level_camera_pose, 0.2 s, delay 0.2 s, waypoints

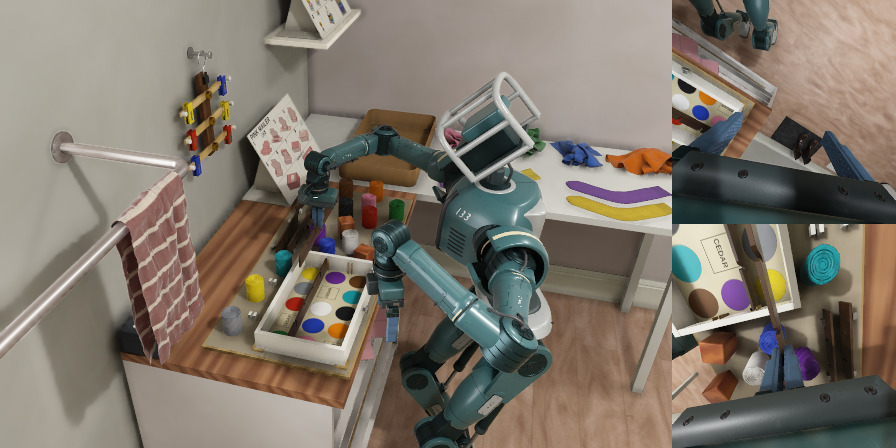R -50 1060 1653, 0 100 1, -96 0 27, 4. L 114 919 1055, 1 100 1, 9 1 -100, 110. Base. Camera 1210, 0 54 84, 100 0 0
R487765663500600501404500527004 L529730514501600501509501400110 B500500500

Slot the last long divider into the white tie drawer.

R490766650500600501404500527000 L528730514500600500509500400110
